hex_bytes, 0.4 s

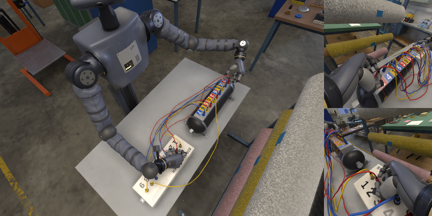R 16 890 271, 12 70 71, 99 0 -17, 6, tips 18 31 106, 18 62 107, 6 43 71, -10 41 63, -21 39 59. L 351 793 667, -63 69 -35, -48 0 88, 7, tips 18 -31 107, 18 -60 108, 7 -45 63, -11 -43 56, -22 -42 51. Base. Camera 978, -6 85 52, 100 8 0

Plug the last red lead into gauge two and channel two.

8168037BC80F4727F7ED98008008008008008008007FE81380280181E8008008008157FF7C17F847F7EAF0A8007EA7FC7FF7F180080081787A80381B85380A81B84E800800800
